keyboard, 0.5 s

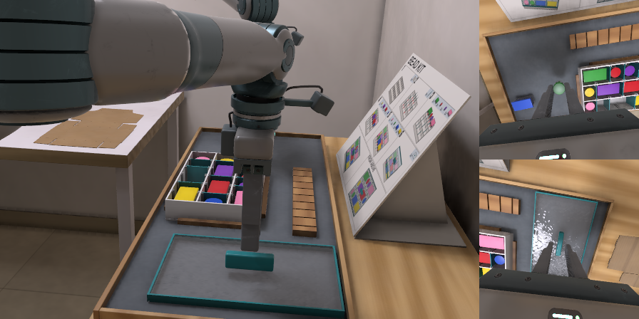R 29 364 666, 0 100 0, -9 0 -100, 32. L 43 341 1132, 1 100 0, -9 0 -100, 29. Camera 1228, 1 35 94, 100 -4 0

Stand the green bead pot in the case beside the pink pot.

L> a84 f2 s95 x29
